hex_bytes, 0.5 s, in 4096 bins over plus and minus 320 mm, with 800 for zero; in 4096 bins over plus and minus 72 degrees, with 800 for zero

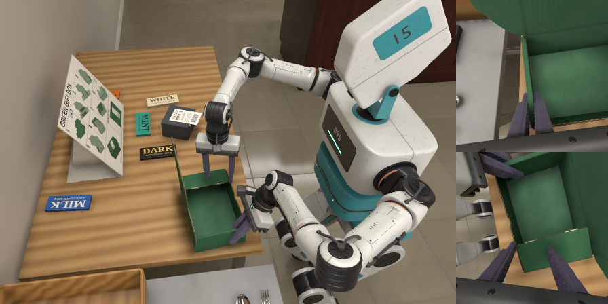R 8 913 790, 5 100 -6, -99 6 14, 66. L 52 985 606, -45 88 -13, -27 1 96, 9. Base. Camera 1018, 3 71 70, 100 -4 0

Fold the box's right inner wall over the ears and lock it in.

74D8597F87F57002367C8800800800800800800FFF800800800
